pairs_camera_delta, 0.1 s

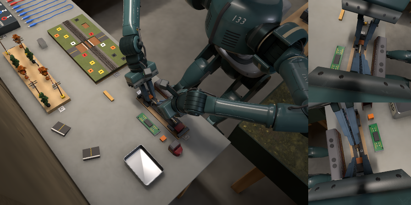R -16 -25 897, 29 79 54, -74 55 -39, 18. L 26 5 865, -45 2 89, 74 -55 38, 4. Camera 789, 4 -54 -84

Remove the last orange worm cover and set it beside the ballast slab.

R: position x=+0 y=-6 z=-9 rotation rx=+0.1 ry=+0.2 rz=-0.2 grip=-8 | L: position x=+0 y=+8 z=+12 rotation rx=-0.2 ry=+0.9 rz=-0.4 grip=+3
